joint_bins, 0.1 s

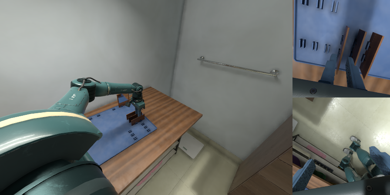R joints -19 130 36 113 -51 85 90, 370 -278 420, -1 -1 -100, -76 -65 1, 110. L joints 76 60 -97 67 -89 70 -6, 498 471 95, 0 0 -100, 23 97 0, 20. Torso joints 456. Base. Head 40 34. Camera 97 57 623, 63 53 -56, 64 -77 0

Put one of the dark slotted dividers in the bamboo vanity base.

128 128 128 128 128 128 128 255 126 126 128 125 129 127 126 47 128 128 128 128 128 128
